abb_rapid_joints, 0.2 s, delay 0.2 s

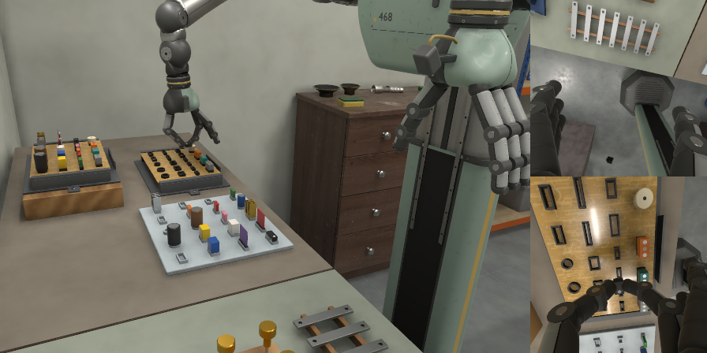R joints 98 73 -119 105 -72 0 -51, 416 -445 85, -7 2 -100, -99 15 8, 5, tips 0 -12 143, 23 82 144, 0 11 145, -23 79 144. L joints 140 60 -133 131 -77 19 -115, 399 312 272, 0 1 -100, 0 -100 -1, 126, tips 0 76 145, 23 -74 147, 0 -74 147, -23 -74 147. Torso joints 791. Base. Camera 860 598 433, -52 -77 -37, -84 55 3
T_ROB_R: MoveAbsJ [98.4,73.3,-119.2,104.9,-71.9,-0.1,-50.7], vmax, fine, tool0;
T_ROB_R: g_MoveTo 4.8;
T_ROB_R: Set_thumb [0.0,-11.7,143.4];
T_ROB_R: Set_index [23.0,82.3,143.6];
T_ROB_R: Set_middle [0.0,10.8,145.4];
T_ROB_R: Set_ring [-23.0,79.0,144.2];
T_ROB_L: MoveAbsJ [140.4,59.6,-133.4,131.4,-76.7,18.7,-115.4], vmax, fine, tool0;
T_ROB_L: g_MoveTo 126.1;
T_ROB_L: Set_thumb [0.0,75.7,144.9];
T_ROB_L: Set_index [23.0,-74.1,146.5];
T_ROB_L: Set_middle [0.0,-74.1,146.5];
T_ROB_L: Set_ring [-23.0,-74.1,146.5];
Set_torso [791.1];
Set_base [0.0,0.0,0.0];

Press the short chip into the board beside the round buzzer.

T_ROB_R: MoveAbsJ [98.7,79.6,-120.8,95.4,-71.3,1.1,-66.1], vmax, fine, tool0;
T_ROB_R: g_MoveTo 0.0;
T_ROB_R: Set_thumb [0.0,15.5,126.7];
T_ROB_R: Set_index [23.0,81.8,143.9];
T_ROB_R: Set_middle [0.0,-30.3,115.5];
T_ROB_R: Set_ring [-23.0,78.1,144.6];
T_ROB_L: MoveAbsJ [140.3,59.5,-133.4,131.3,-76.7,18.6,-115.4], vmax, fine, tool0;
Set_base [0.0,-0.1,0.0];
